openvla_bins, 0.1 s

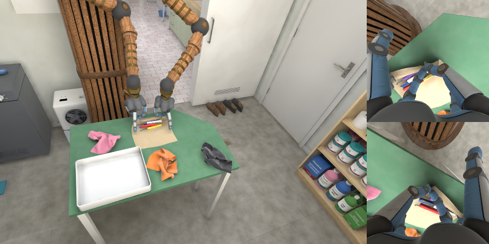R -312 -33 1384, -10 70 71, 99 1 12, 0, tips 0 -2 177, 126 0 173, 0 18 177, -115 0 177. L -137 -53 1393, -16 54 82, 88 -29 37, 0, tips 0 1 176, 116 0 177, 0 -18 177, -116 0 177. Base. Camera 1860, 9 -70 -70

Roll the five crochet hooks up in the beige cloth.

128 128 125 131 126 128 0 128 128 128 128 128 128 128 128 128 128 128 128 128 128 128 128 128 128 0 128 128 128 128 128 128 128 128 128 128 128 128 128 128 128
